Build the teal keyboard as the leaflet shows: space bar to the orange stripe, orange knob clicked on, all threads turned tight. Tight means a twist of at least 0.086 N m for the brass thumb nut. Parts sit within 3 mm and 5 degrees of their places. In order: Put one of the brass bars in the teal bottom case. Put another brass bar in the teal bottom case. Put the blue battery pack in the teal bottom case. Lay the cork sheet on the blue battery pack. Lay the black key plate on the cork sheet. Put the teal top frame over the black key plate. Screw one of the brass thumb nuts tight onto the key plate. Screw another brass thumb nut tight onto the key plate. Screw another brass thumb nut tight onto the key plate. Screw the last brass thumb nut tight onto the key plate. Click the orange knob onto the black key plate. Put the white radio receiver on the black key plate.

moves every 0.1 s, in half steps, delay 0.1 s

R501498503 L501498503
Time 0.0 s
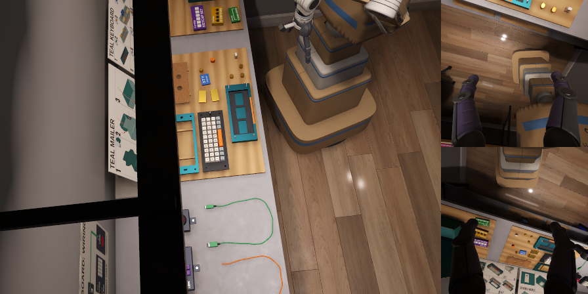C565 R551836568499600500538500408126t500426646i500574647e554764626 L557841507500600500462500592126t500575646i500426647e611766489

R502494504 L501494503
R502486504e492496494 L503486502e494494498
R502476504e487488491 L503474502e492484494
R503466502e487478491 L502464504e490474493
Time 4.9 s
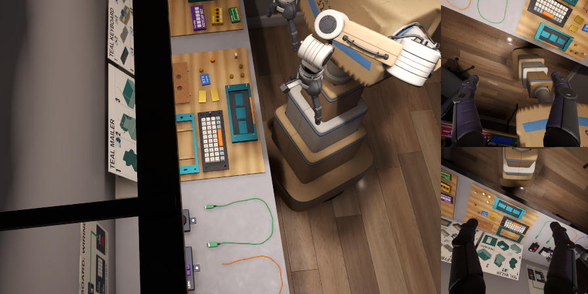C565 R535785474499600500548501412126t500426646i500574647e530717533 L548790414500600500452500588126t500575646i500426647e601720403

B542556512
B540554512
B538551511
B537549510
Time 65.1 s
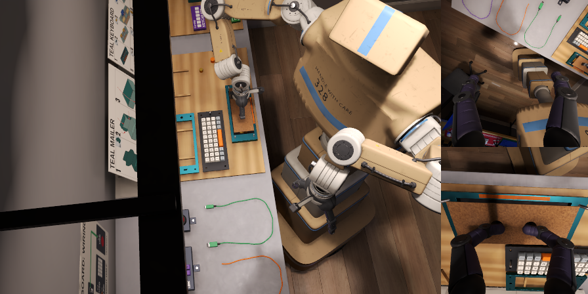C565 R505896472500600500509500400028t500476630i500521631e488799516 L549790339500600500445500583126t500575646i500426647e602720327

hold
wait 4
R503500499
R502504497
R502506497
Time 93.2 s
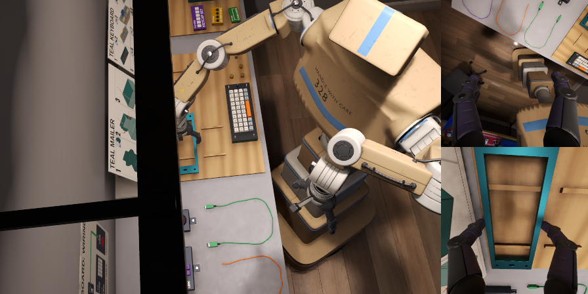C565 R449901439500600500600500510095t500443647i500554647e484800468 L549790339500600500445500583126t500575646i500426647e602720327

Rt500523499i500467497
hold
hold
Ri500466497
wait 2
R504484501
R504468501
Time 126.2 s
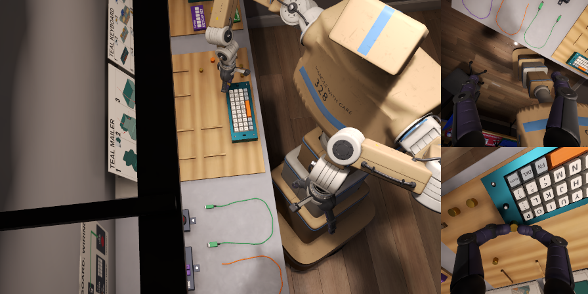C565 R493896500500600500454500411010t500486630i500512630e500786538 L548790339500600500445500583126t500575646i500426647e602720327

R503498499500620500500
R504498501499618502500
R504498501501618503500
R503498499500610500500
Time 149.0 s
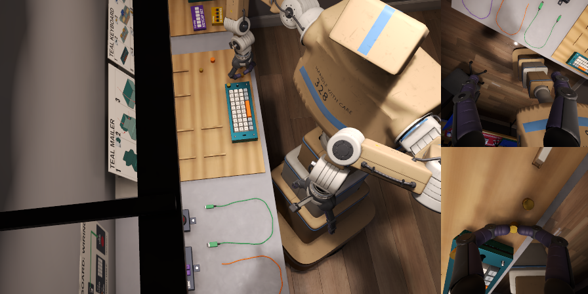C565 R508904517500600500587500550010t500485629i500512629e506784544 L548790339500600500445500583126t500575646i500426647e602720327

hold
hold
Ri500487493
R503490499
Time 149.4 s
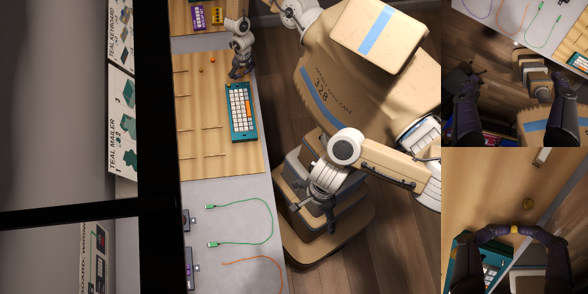C565 R508904517499600500587500550010t500486629i500513630e506784544 L548790339500600500445500583126t500575646i500426647e602720327

R503478499
R503462499
R503444499
R504436491500488500500
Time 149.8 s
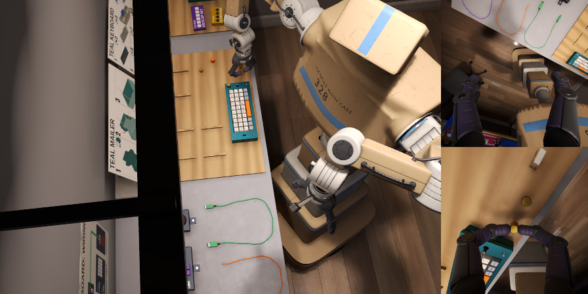C565 R508898517499600500587500550010t500486629i500512630e507781546 L548790339500600500445500583126t500575646i500426647e602720327

R506436473500466500500
R508454452498446499500
R510478436501426498500
R511494427501416498500
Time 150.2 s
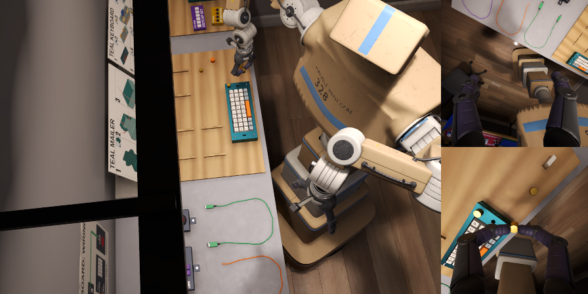C565 R509887509499600500568501573010t500486629i500512630e510774547 L549790339500600500445500583126t500575646i500426647e602720327

R512498426501414498500
R512498426500414500500
R514498427500414500500
R512498426500414500500e454560432
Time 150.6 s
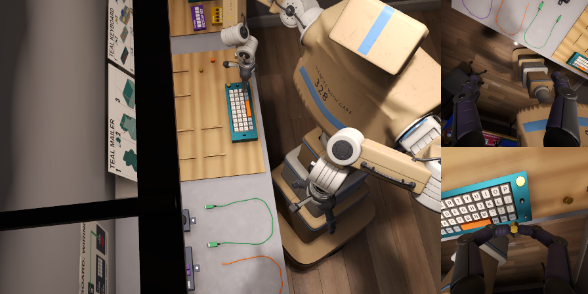C565 R511887493499600500508500600010t500486629i500512630e502786540 L548790339500600500445500583126t500575646i500426647e602720327

R511498427501416498500
R511498427501416498500
R514498427500416500500e455534399
R513498424500414500500e447510386
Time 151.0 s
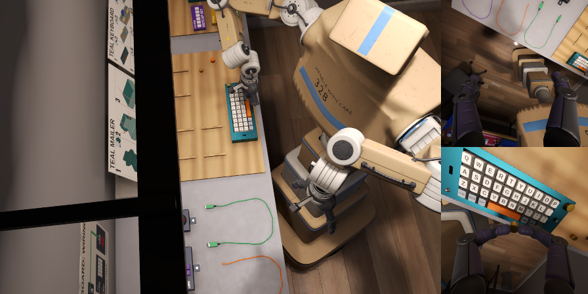C565 R513887477500600499446500584010t500486629i500512630e493799525 L548790339500600500445500583126t500575646i500426647e602720328

R512498426500414500500e450490378
R513498429500416500500e458478377
R511496430500416500500e472474381
R510496429502418501500e485484395
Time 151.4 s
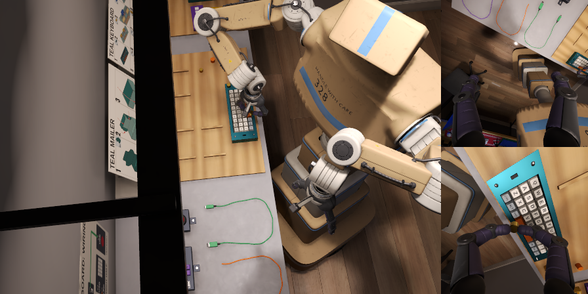C565 R515887461499600500406500534010t500486629i500512630e482798499 L548790339500600500445500583126t500575646i500426647e602720328

R513496429501418498500e497492408
R512504440501430498500e500490425
R507514461500454500500e503494449
R504516481498476499500
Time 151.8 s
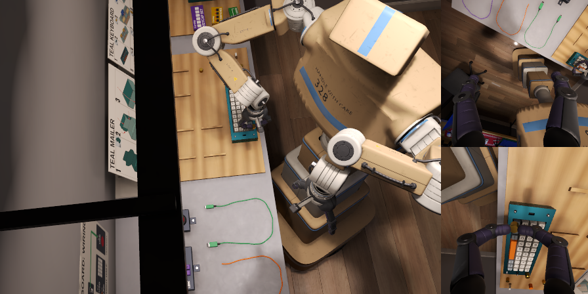C565 R517888447499600500402499479010t500486629i500512630e481795478 L549790339500600500445500583126t500575646i500426647e602720327

hold
hold
hold
hold
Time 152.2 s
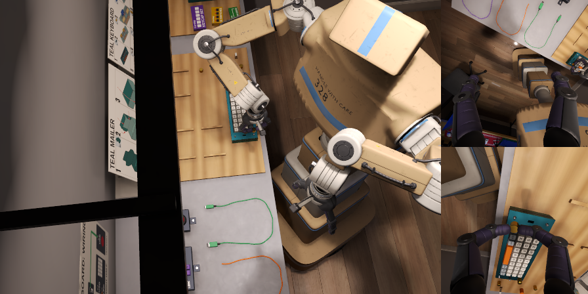C565 R517890446500600500404500472010t500486629i500512630e481796476 L549790339500600500445500583126t500575646i500426647e602720327

R503498499
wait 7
R502498504
hold
hold
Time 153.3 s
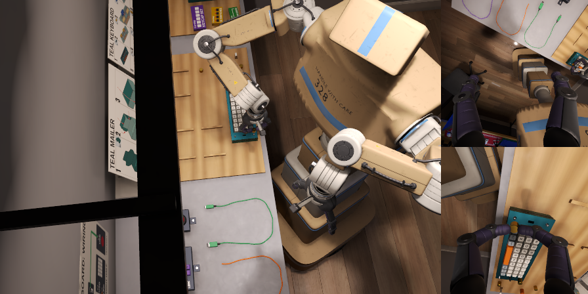C565 R517890446500600500404500473010t500486629i500512630e481796476 L549790339500600500445500583126t500575646i500426647e602720327

hold
R501498498
R502504497
R504508498
R504508498
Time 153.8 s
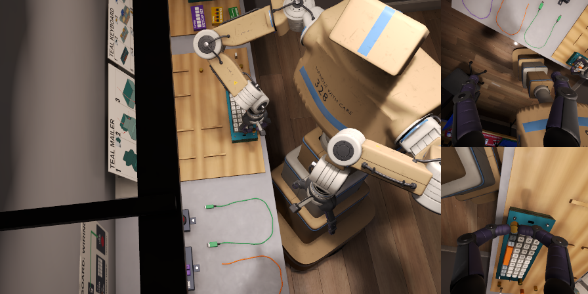C565 R517891446500600500404500473010t500486629i500512630e481796476 L549790339500600500445500583126t500575646i500426647e602720327

R504508498
R503508499
R503508499
R502508501
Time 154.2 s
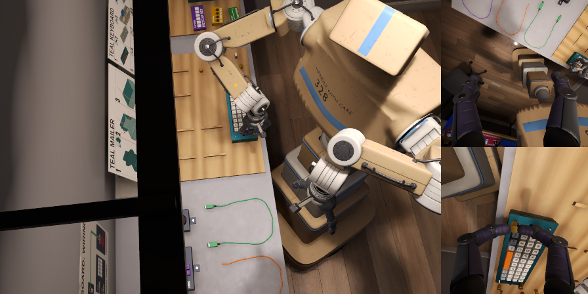C565 R518893445500600500404500473010t500486629i500512630e482798476 L549790339500600500445500583126t500575646i500426647e602720327

R502506501
R502506501
R502506501
R503506502
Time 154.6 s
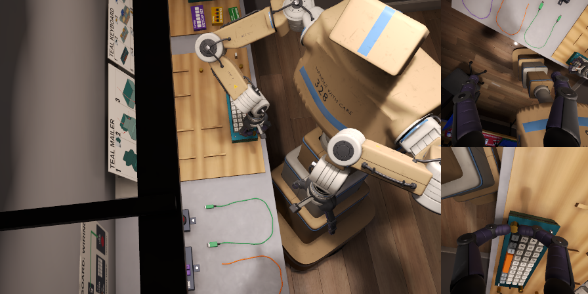C565 R517895445500600500404500473010t500486629i500512630e482799476 L549790339500600500445500583126t500575646i500426647e602720327

R502498501
Rt500506498i500485492
hold
hold
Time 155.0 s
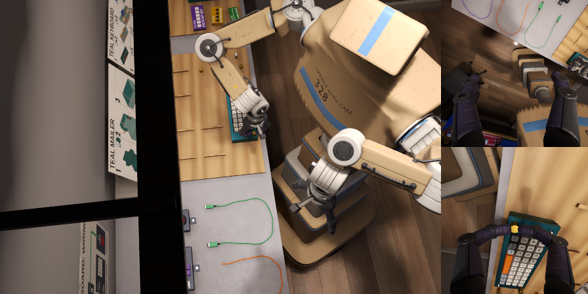C565 R517896445500600500404500473010t500487629i500513631e482799476 L549790339500600500445500583126t500575646i500426647e602720327

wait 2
R503496502501548503500t500508496i500483489
R503496502501598503500t500509495i500482487
R503498502499618502500i500481486
R503498502499620502500
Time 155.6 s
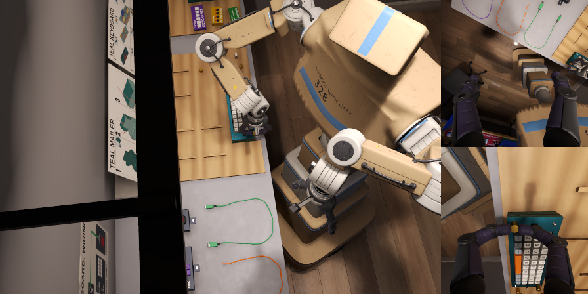C565 R517896445500600500400500507009t500487629i500513631e483801477 L549790339500600500445500583126t500575646i500426647e602720327

R503496502501620503500
R503496502501620503500
R503496502501620503500
R503496502500618500500e501502503
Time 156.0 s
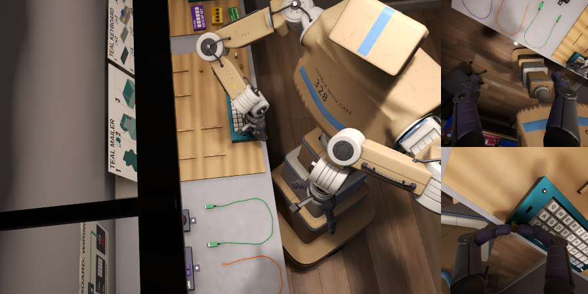C565 R517896445500600500444500583009t500487629i500513631e484804480 L549790339500600500445500583126t500575646i500426647e602720327

R503496502500618500500e496490495
R503496502501618503500
R503496502501616503500
R503496502502618501500e499496494
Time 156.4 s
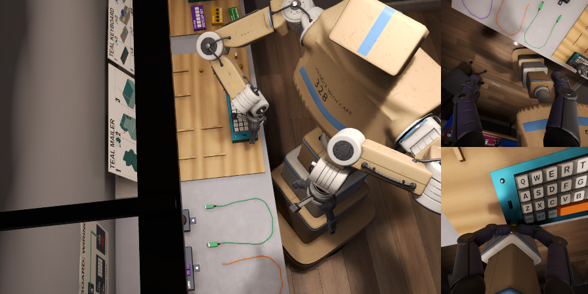C565 R517896445500600499529501596009t500487629i500513631e484804480 L549790339500600500445500583126t500575646i500426647e602720327

R502496501500618500500
R502496501500620500500e500500500
R502496501502620501500e497494491
R502496501502620501500
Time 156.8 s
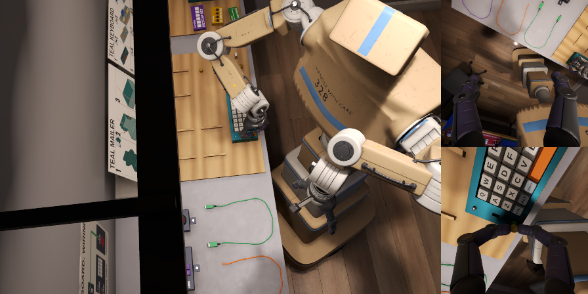C565 R517896445500600499593501538009t500486629i500512631e484805481 L549790339500600500445500583126t500575646i500426647e602720327

R502496501500618500500e501500503
R502496501500618500500e497492498
R503496502500618500500
R503496502499618502500t500509496i500481485e501502503
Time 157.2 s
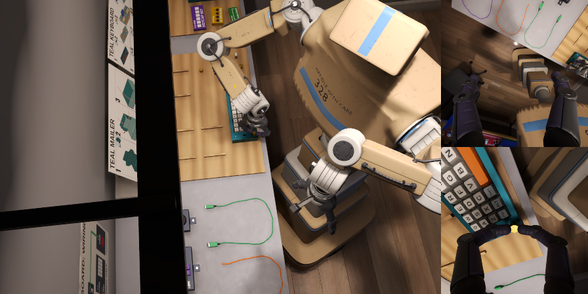C565 R517896445499600500587500451009t500486629i500512631e484804480 L549790339500600500445500583126t500575646i500426647e602720327

R503496502499620502500e498494496
R502496501500620500500
R502496501500620500500e501504506
R503496502499618502500
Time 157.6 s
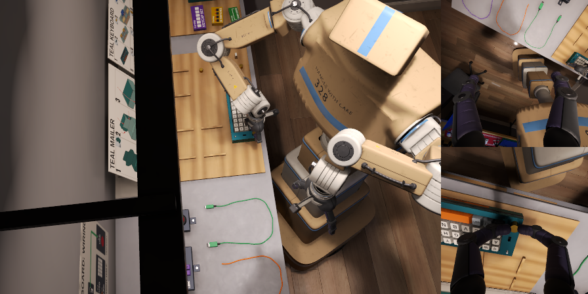C565 R518896445499600500517501401009t500486629i500512631e484805480 L549790339500600500445500583126t500575646i500426647e602720327

R502496501499618502500e497494501
R502496501497610501500e497490498
R502496501499566502500
R502496501499522502500
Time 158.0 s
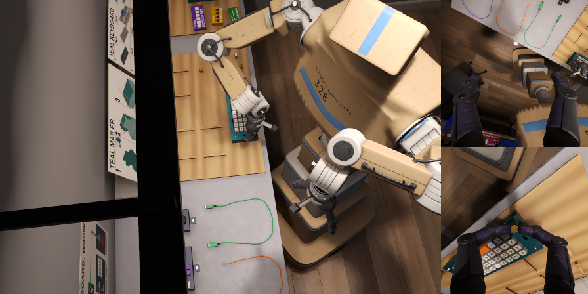C565 R518896445500600500435500424009t500487629i500513631e484805480 L549790339500600500445500583126t500575646i500426647e602720327

hold
hold
Rt500507498i500484489
R503496502500498500500t500502499i500494497
R503496502500490500500t500499500i500501500
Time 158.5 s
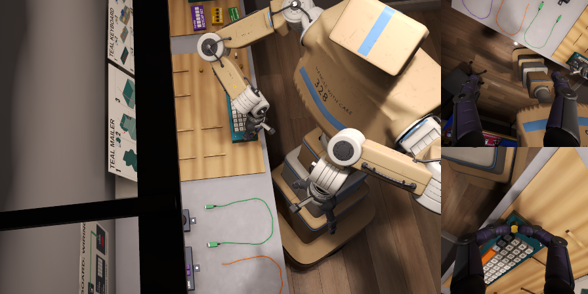C565 R518896445500600500428500431009t500487629i500513631e484805480 L549790339500600500445500583126t500575646i500426647e602720327

R502496501499478502500t500496500i500503500
R502496501499442502500t500495500i500504500
R503496499500402500500i500504500
R501496498500384500500t500499500i500504500e493482485
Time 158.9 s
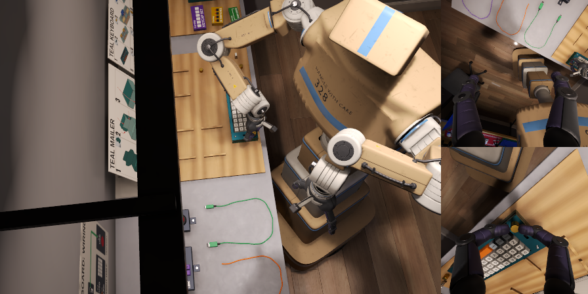C565 R518896445500600500445500417014t500484629i500514631e484805480 L549790339500600500445500583126t500575646i500426647e602720327

R501496498498384499500i500504500
R502496497498384499500i500505501
R504494498500382500500i500506501
R504494498500382500500e495482482
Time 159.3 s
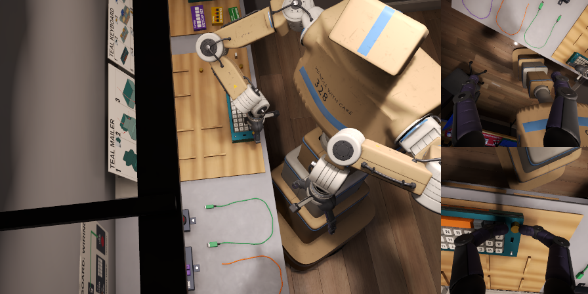C565 R518896446500600500528500404015t500482629i500514630e483802478 L548790339500600500445500583126t500575646i500426647e602720327

R505494496501382498500i500507502
R503496499501384498500i500502500
R503498502501382498500t500499501i500499500
R501498503500384500500i500498499e497482486
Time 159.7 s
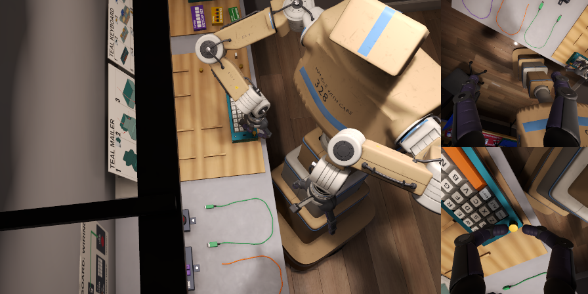C565 R518896445500600500592501462021t500483629i500520632e482799474 L549790339500600500445500583126t500575646i500426647e602720327

R501498503500384500500
R502498501501384498500
R502498501501382498500i500499500e498496499
R499496502500382500500
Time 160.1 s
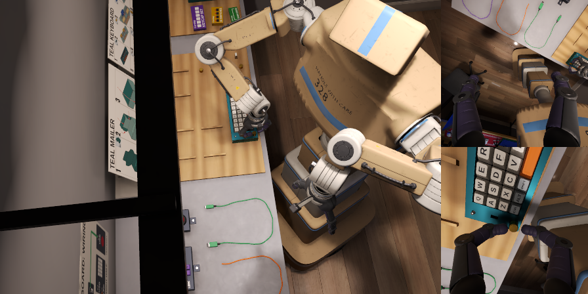C565 R518896445500600500583500556021t500481630i500519631e482796472 L549790339500600500445500583126t500575646i500426647e602720327

R501498503500384500500e497496501
R502498501501384498500e498502506
R502498501501384498500
R499498502500382500500e497496501
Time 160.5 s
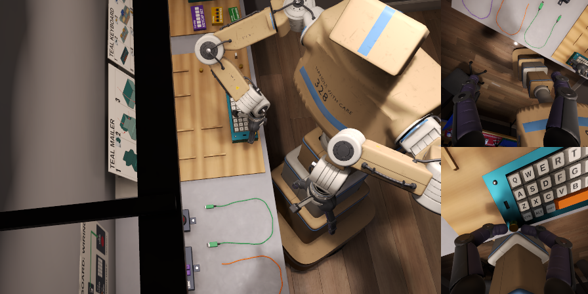C565 R518896446500600500521500598020t500481630i500518631e482796472 L549790339500600500445500583126t500575646i500426647e602720327

R500496500500384500500e498500503
R502496501501384498500
R502498501501382498500e498498503
R500498500501382498500
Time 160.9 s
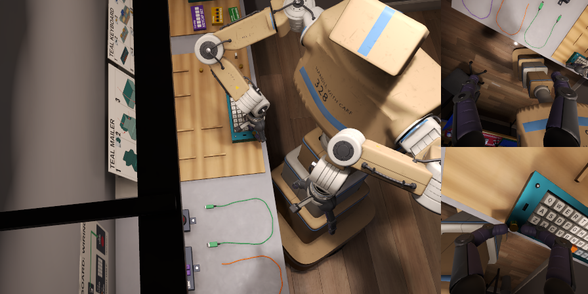C565 R517895446499600500438499578020t500481630i500518631e482795471 L549790339500600500445500583126t500575646i500426647e602720327

R500498500501384498500
R501498498498382499500
R503498499498392499500
R502496501500432500500
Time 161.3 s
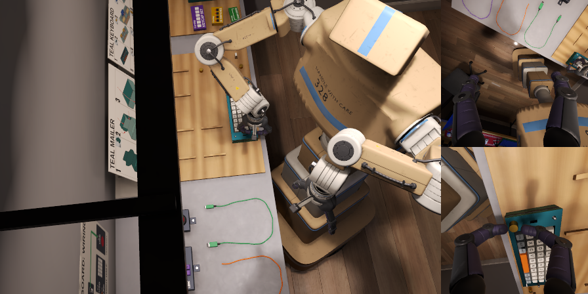C565 R517896445499600500400499501020t500481630i500518631e482793470 L549790339500600500445500583126t500575646i500426647e602720327

R502496501500474500500
R502498501
hold
Rt500505500i500495500
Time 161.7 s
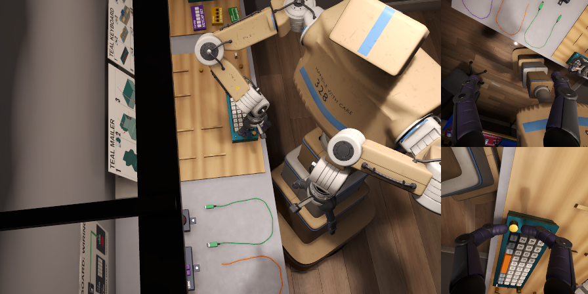C565 R517896445499600500404499471020t500481630i500518631e481792469 L549790339500600500445500583126t500575646i500426647e602720327

hold
Ri500495500
R502498501500502500500t500498500i500495500
R500498500500512500500t500500498i500497498
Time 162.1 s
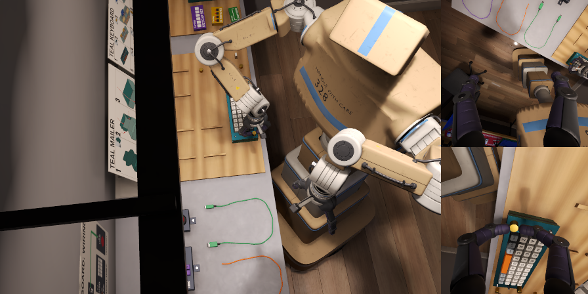C565 R517896445499600500404499471013t500485630i500514631e481792469 L549790339500600500445500583126t500575646i500426647e602720327

R502496501500552500500t500506496i500490494
R503496502500596500500t500511494i500485490
R503498502500614500500
R503498502501618503500t500510495i500485491
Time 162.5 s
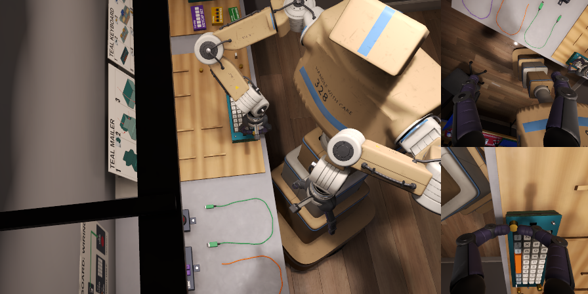C565 R517895445500600500400500509010t500485629i500512630e481794471 L549790339500600500445500583126t500575646i500426647e602720327

R503498502501616503500t500511495i500484491
R503498502499618502500t500511494i500483490
R503498502499618502500t500512494i500482489
R503498502499620502500e503512509
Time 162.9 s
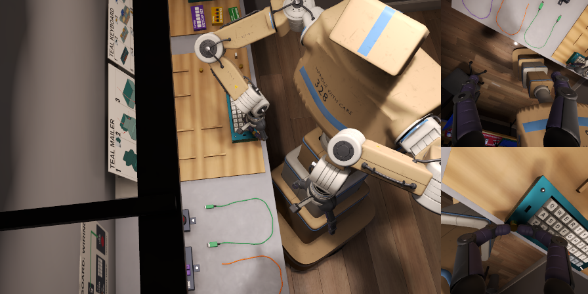C565 R517895445500600500444500583010t500486630i500512630e482798475 L549790339500600500445500583126t500575646i500426647e602720327

R503498502500618500500
R503500502500618500500
R503500502501616503500
R503500502501620503500
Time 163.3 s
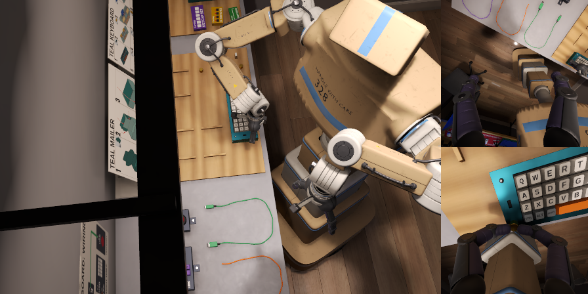C565 R517895445500600500530500595010t500486630i500512631e482800478 L549790339500600500445500583126t500575646i500426647e602720327

R502500501500618500500e503508507
R502500501500618500500
R502500501501618503500
R502500501501618503500e505510503
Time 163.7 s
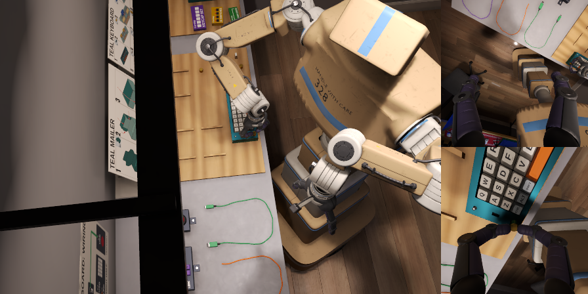C565 R518895445500600500593500536010t500486630i500512631e483803479 L549790339500600500445500583126t500575646i500426647e602720327

R502500501499618502500e498498499
R502500501500618500500
R502500501500620500500
R502500501499620502500e499496497
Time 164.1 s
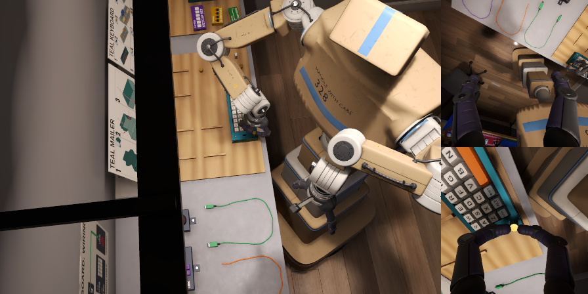C565 R518895445499600500587500450010t500486630i500512631e484804479 L549790339500600500445500583126t500575646i500426647e602720327

R502500501499620502500
R502500501500616500500e502502504
R501500503500618500500e498496499
R501500503499618502500e498494496
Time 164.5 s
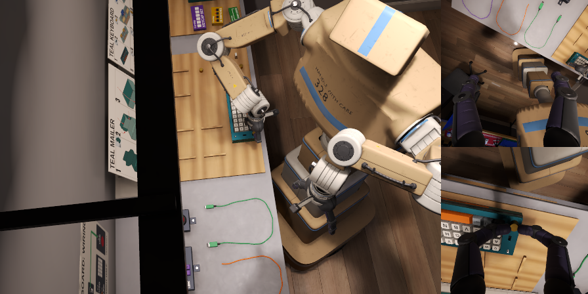C565 R517895445500600500515500401010t500486630i500512631e484805480 L549790339500600500445500583126t500575646i500426647e602720327

R501500503499620502500
R501500503499610502500
R501500503500568500500t500511493i500481488
R501500503500526500500
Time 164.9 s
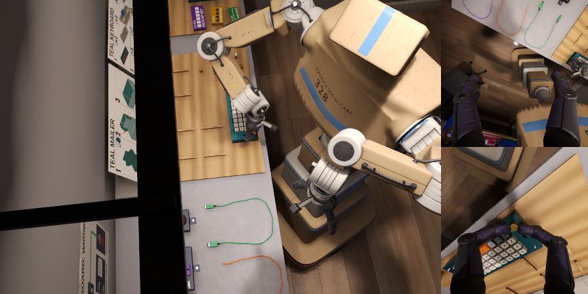C565 R517895445500600500435499424010t500486630i500512631e484805481 L549790339500600500445500583126t500575646i500426647e602720327

hold
hold
R502498501500500500500
hold
hold
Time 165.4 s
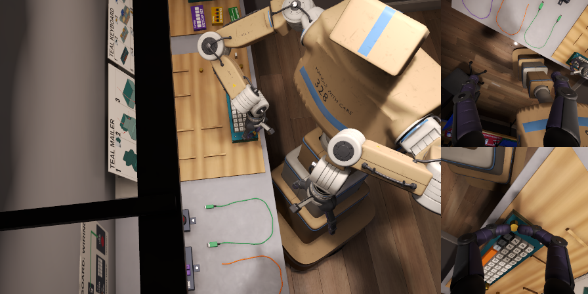C565 R517895445500600500426500433010t500486630i500512631e484806481 L549790339500600500445500583126t500575646i500426647e602720327

hold
R502500501500498500500t500510494i500483490
R501500503500496500500t500504498i500493496
R501500503500490500500t500499500i500501500
R501500503500476500500t500497500i500503500
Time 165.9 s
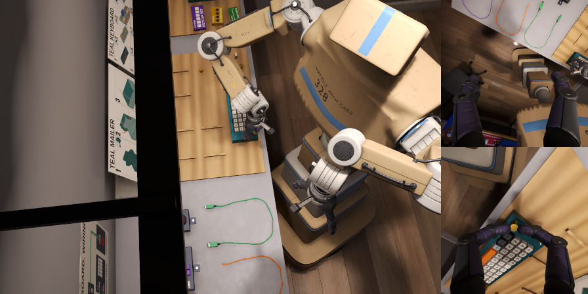C565 R517895445500600500427500431010t500486630i500512631e484805481 L549790339500600500445500583126t500575646i500426647e602720327

R502500501500440500500t500495500i500505500
R502500501500404500500
R503498499500388500500
R504498501500382500500i500502500e494484484
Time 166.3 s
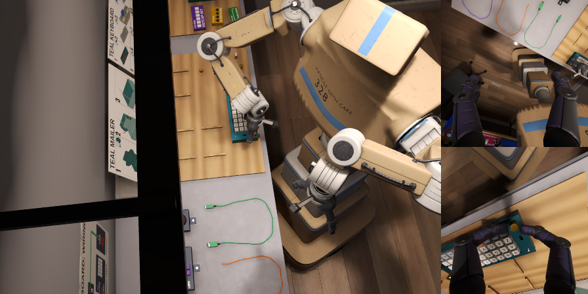C565 R517896445500600500472500404019t500481630i500517631e484805480 L549790339500600500445500583126t500575646i500426647e602720327

R504498501500382500500
R503498499501382498500t500501500
R502498501501382498500t500501500
R502498501501382498500e495482487
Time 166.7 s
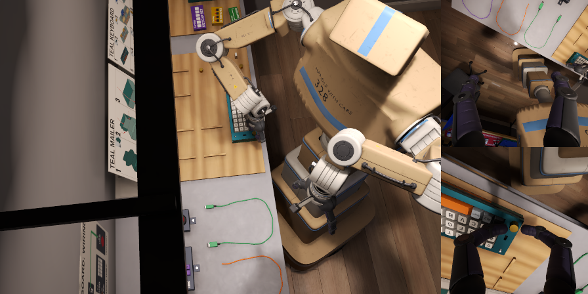C565 R518896445500600500557500418020t500481630i500518631e483802478 L549790339500600500445500583126t500575646i500426647e602720327

R502498501500384500500
R502498501500380500500
R502498501501384498500
R502498501501382498500e496482485
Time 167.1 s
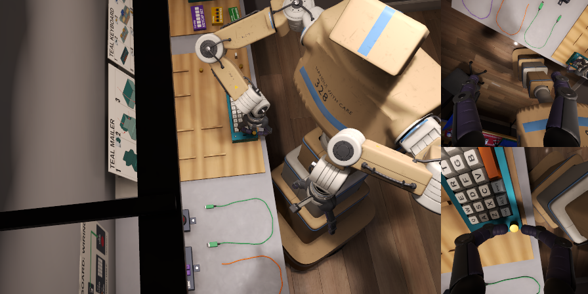C565 R518896445499600500600501492020t500482630i500518631e482799475 L549790339500600500445500583126t500575646i500426647e602720327

R502498501500382500500
R502496501500382500500
R501496503501382498500
R501498503501382498500e497494501
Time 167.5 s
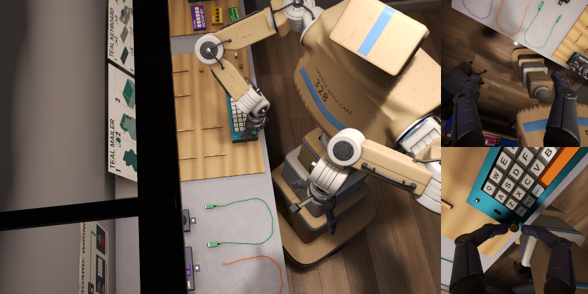C565 R518896445499600500569500572020t500482630i500518631e482796472 L549790339500600500445500583126t500575646i500426647e602720327

R500498500500384500500
R502498501500384500500e501506506
R502498501501380498500
R501498503501382498500
